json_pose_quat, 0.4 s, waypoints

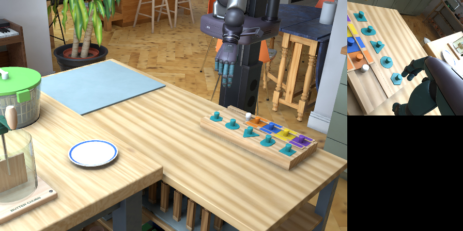R 395 290 163, 2 1 -100, 86 51 2, 56, tips 15 11 124, 23 82 125, 6 82 125, -10 40 66, -22 39 60. Base. Camera 1577 1158 751, -64 -62 -46, -71 70 4
{"arm": {"position": [0.395, 0.290, 0.163], "rotation": [0.003, 0.495, 0.869, 0.010], "gripper": 0.056, "thumb": [0.015, 0.011, 0.124], "index": [0.023, 0.082, 0.125], "middle": [0.006, 0.082, 0.125], "ring": [-0.010, 0.040, 0.066], "little": [-0.022, 0.039, 0.060]}, "base": [0.000, 0.000, 0.000]}

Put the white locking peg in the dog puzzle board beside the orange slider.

{"arm": {"position": [0.398, 0.239, 0.163], "little": [-0.021, 0.039, 0.060]}}
